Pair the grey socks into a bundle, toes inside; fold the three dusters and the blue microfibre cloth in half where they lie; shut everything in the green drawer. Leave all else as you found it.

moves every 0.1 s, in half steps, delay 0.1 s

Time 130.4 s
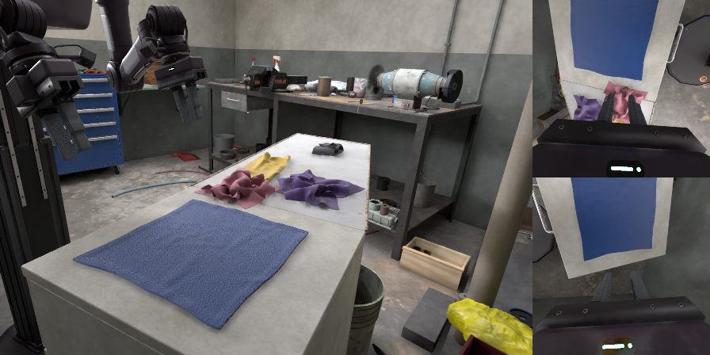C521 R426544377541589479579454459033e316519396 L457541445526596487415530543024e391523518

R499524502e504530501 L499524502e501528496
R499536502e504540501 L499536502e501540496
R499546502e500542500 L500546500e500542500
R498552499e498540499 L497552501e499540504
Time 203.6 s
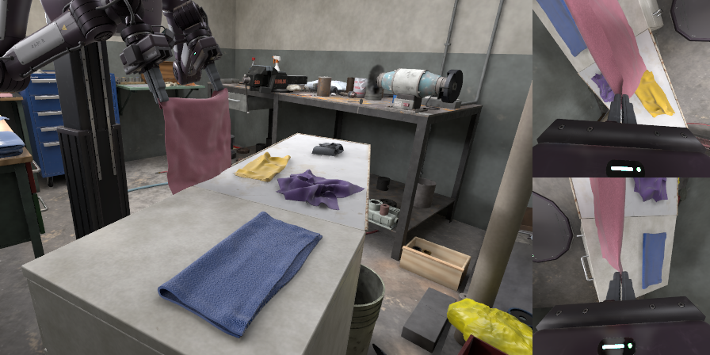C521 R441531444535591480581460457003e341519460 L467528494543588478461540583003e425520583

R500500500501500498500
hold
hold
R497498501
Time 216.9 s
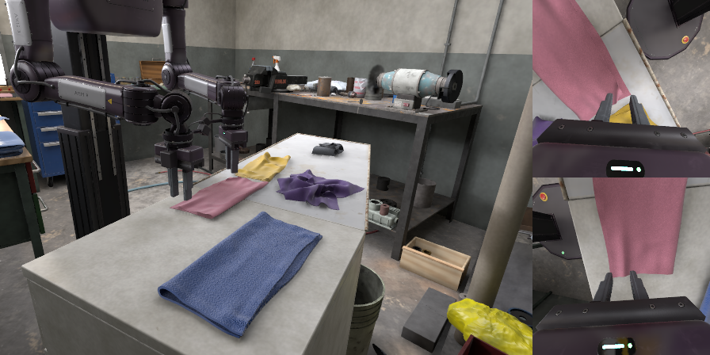C521 R450586439500600500588500453031e363523460 L476586493500600500456500590031e420524561

R511446500495494491500 L510446497494480493500
R519446501495492490500 L517444496493476491500
R527446502495492491500 L524444492493474491500
R538444502493494491500 L534444490493474491500
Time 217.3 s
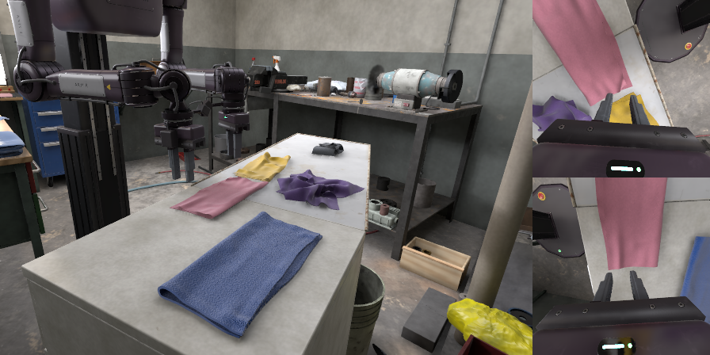C521 R452574439505600497590494456031e363523462 L478574492505600496445506583031e416524560

R547444501494494489500 L542444486493474491500
R552442499495494490500 L549444485493474491500
R558442501495494491500 L556442483491474490500
R564440501493494491500 L560440483493474491500
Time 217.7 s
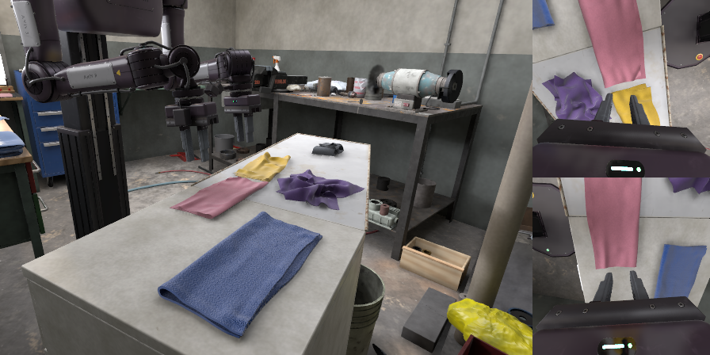C521 R462562439513599493591485461031e370524461 L487562489513599492430515570031e420524557

R564444501495494491500 L559444482492476493500
R540464503498496495500 L537466489495486496500
R511488500499498497500 L510488497499496497500
R496498500 L497496501
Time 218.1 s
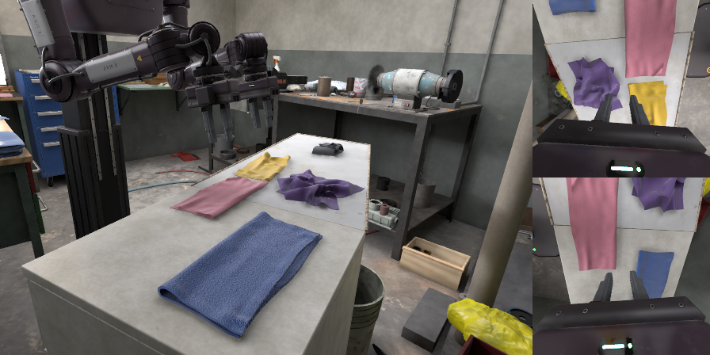C521 R475551439518598490592479466031e380522458 L500551485519598490420521557031e428523551

hold
hold
hold
hold
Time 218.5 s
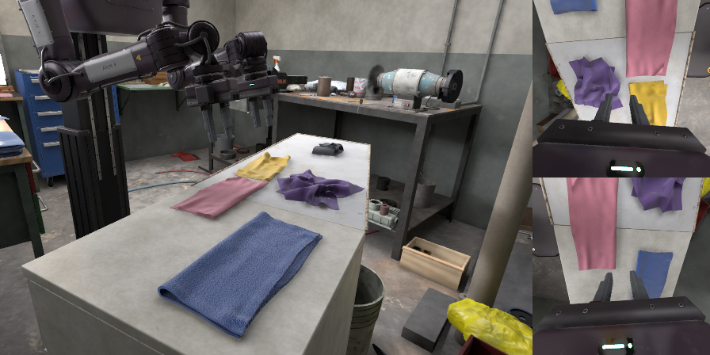C521 R474551439519598490592479466031e380522458 L499551485520597490421522557031e428523552

R500500500 L500500500
R498500499
hold
hold
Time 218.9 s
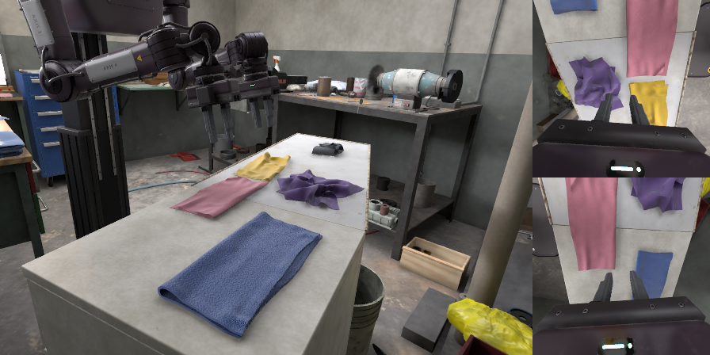C521 R475551438519598490592479466031e380522458 L500551485520598490421522557031e428523552

hold
B500503500
B501513500
B503527499
B504539499
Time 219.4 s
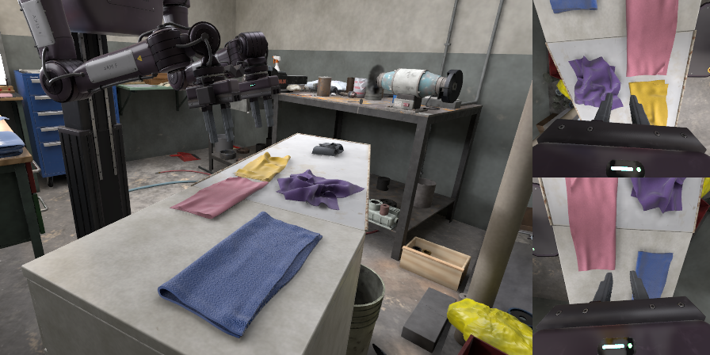C521 R475551439519598490592479466031e381522460 L500551486520598490421522557031e429523554

B505548499
B505552500
B505551499
B505545499
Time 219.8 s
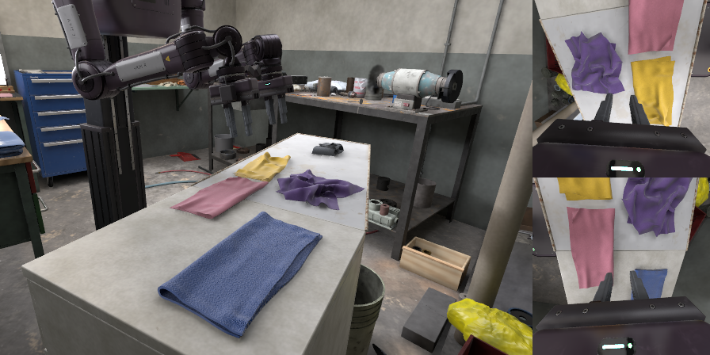C521 R487551457519598490592479466031e392522477 L512551503519598490421522557031e440523570

B504535499
B502522500
B500509500
hold
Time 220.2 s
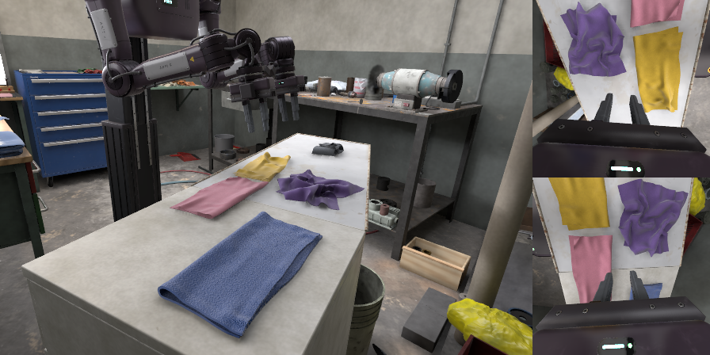C521 R496551471519598489591479466031e401522490 L521551517519598489421522557031e449523583

hold
hold
hold
hold
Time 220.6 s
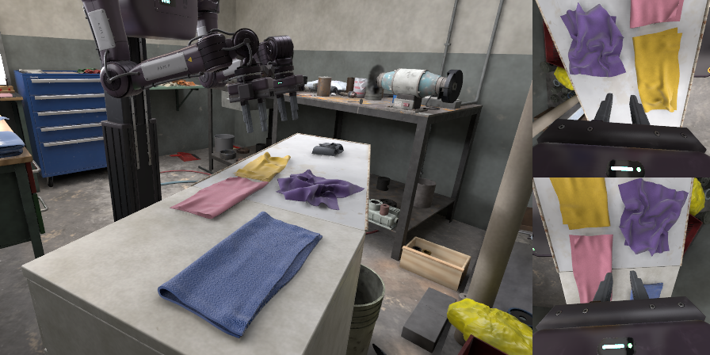C521 R495551469519598490591479465031e401522490 L520551516520597490421522557031e449523583

hold
hold
hold
hold
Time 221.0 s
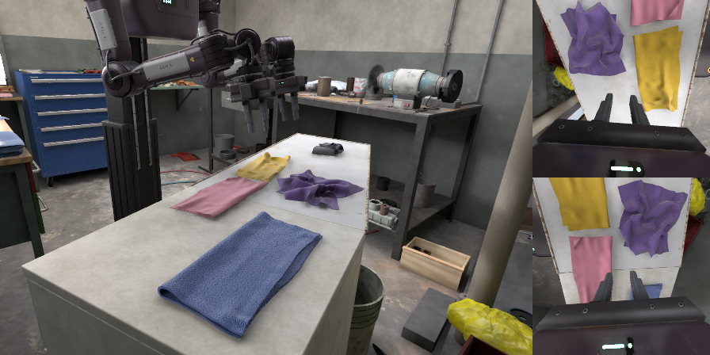C521 R496551470519598490591479466031e401522490 L521551517520598490421522557031e449523584

hold
R499508502e504510500 L499508502e503510497
R499524502e504526500 L499524502e503526497
R497540501e503538497 L497540501e503538499
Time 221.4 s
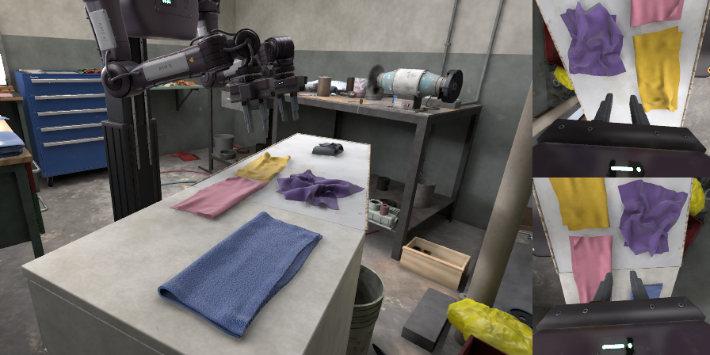C521 R496553470519598490591479465031e401525490 L520553516520598490421522557031e449525584

R498548499e500540496 L498548499e504540501
R498548499e500540496 L498548499e504540501
R497542501e501540496 L499544502e503540499
R497538501e503540499 L499538504e503540499
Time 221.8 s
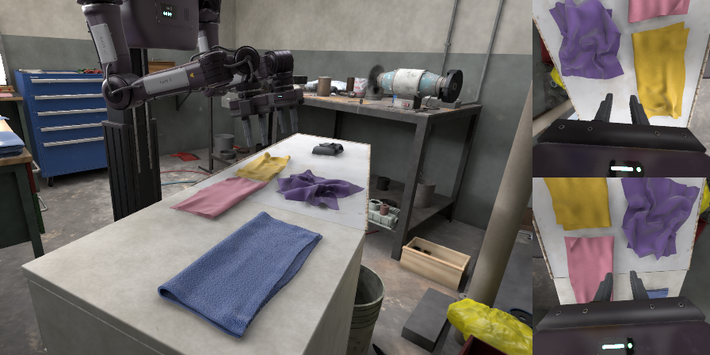C521 R496562470519598490591479465031e401532490 L521562516520598490421522557031e449532584

R499528502e507540503 L497528501e502540494
R499512502e509526506 L497512501e504526491
hold
L498498499
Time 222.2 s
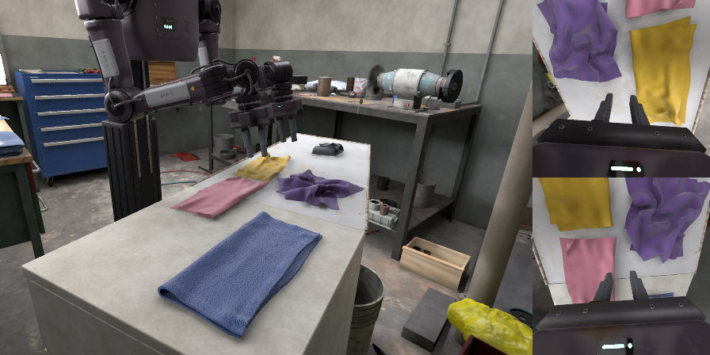C521 R496569470519598490591479466031e401540490 L521569517520598490421522557031e449540584

hold
hold
R512518503500490504494 L509518488500490504500
R527534502503482510500 L520534478503480510500
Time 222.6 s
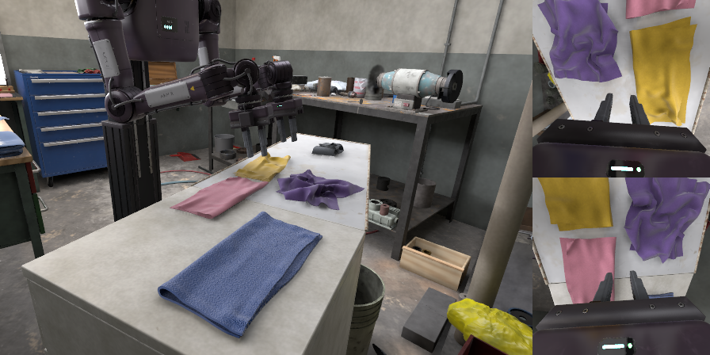C521 R496569470519598490591479465031e401540490 L520568516520598490421522557031e449540583

R532538500505480510500 L524540473504478512500
R530536501503478510500 L521538474502478512500
R523534502503478510494 L515534478503476510500
R518530503503478510500 L511530483503476510500
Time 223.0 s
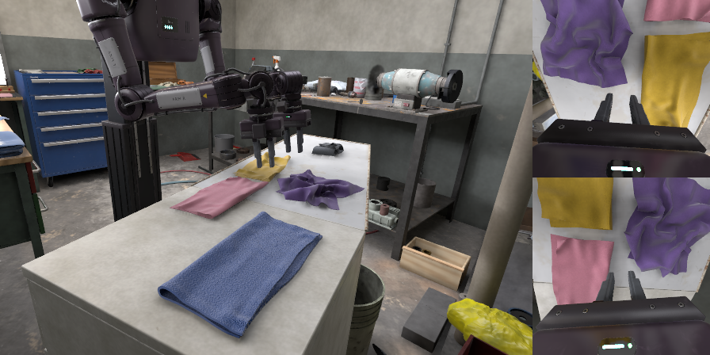C521 R502577470512599494597487480025e409538489 L525577511512599494411514544031e457538578

R516528504503478510494 L508528486503478510500
R516526504503478510500 L507528488502478512500
R513526501502478512496 L506528491502478512500
R509524499503480510500 L502524494503478510500
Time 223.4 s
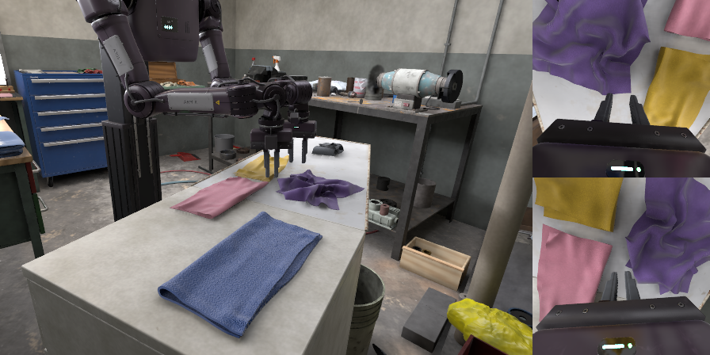C521 R507584471505600498600495496013e417535487 L528584507505600499404505528031e462535572

R504520501502488505497 L499522497502486505500
R501518503 L498520499
R500518500 L497518503
R500514500 L497516503
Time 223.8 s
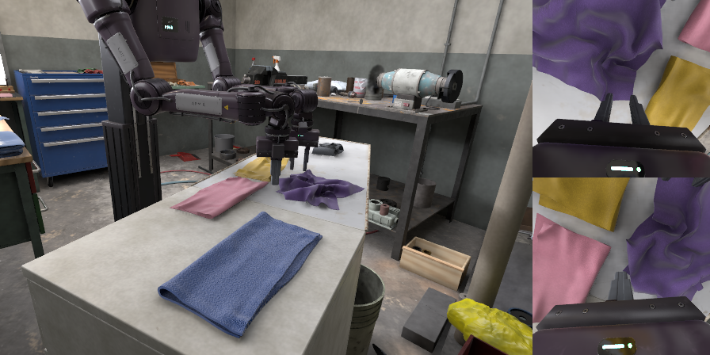C521 R508589471500600500600500506000e421533485 L528590506500600501402500518031e464534570

R500508500 L497510501
hold
hold
hold
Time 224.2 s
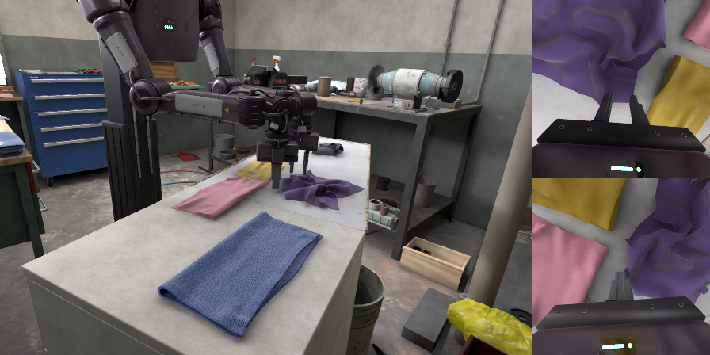C521 R509591470500600500600500506000e421532483 L528592506500600501402500518031e464534570

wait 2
R499496504 L497498503
R498496506
hold
R497498501
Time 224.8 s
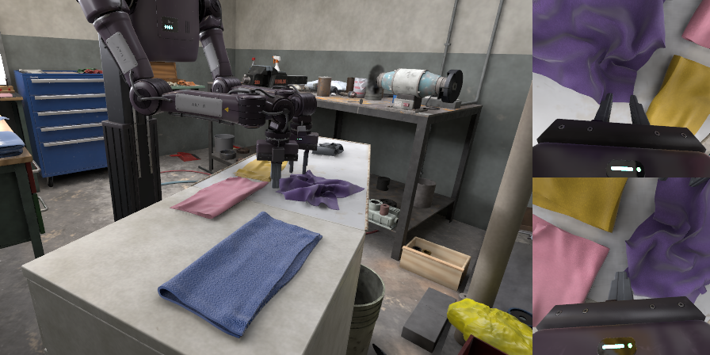C521 R509591471500600500600500506000e421533484 L528592506500600500402500518031e463534570

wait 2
R500504500 L499502502
R500510500 L499506502
R500510500 L499508502
R500508500 L498508499
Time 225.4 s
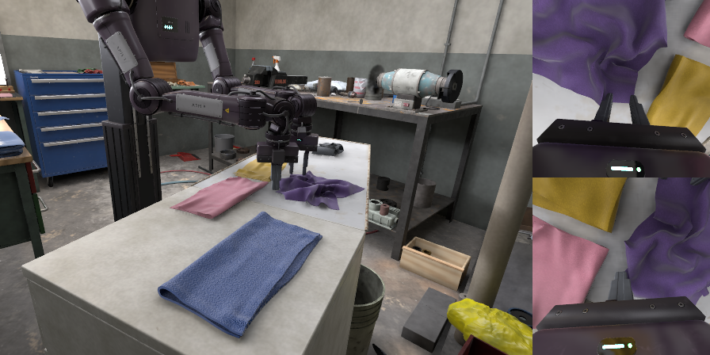C521 R509593471500600500600500506000e421532483 L528593506500600500402500518031e464534570

R503506499 L497508501
R506504500 L499506502
R506504502
R502506501
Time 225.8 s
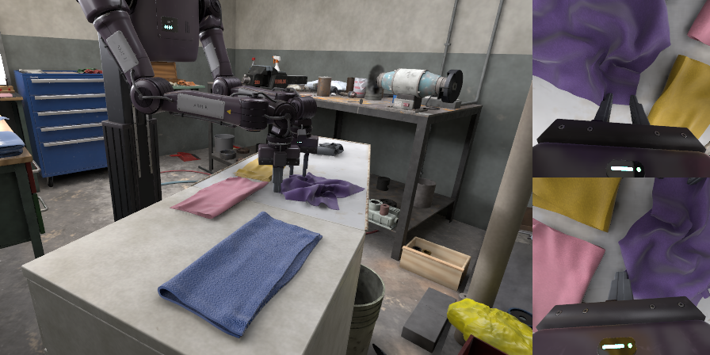C521 R510594471500600500600500506000e422532482 L528594506500600500402500518031e464534570

hold
hold
L497502501500500500497
hold
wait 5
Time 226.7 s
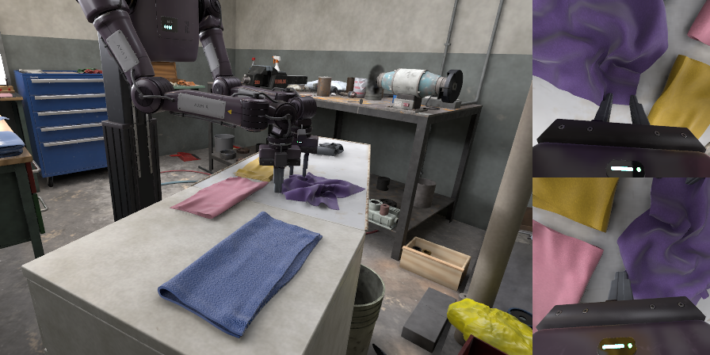C521 R511594471500600500600500506000e423531482 L528594506500600500402500518030e464534570

L499502502500500500497
hold
L497502501500500500497
hold
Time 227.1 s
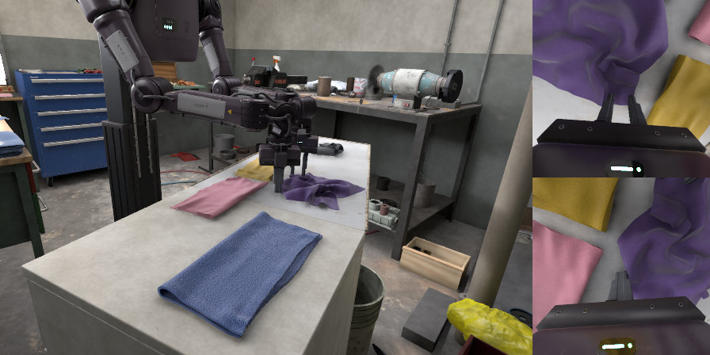C521 R511594471500600500600500506000e423531482 L528594506500600500402500518022e464534570

L497502501500500500497
hold
L497502501500500500497
hold
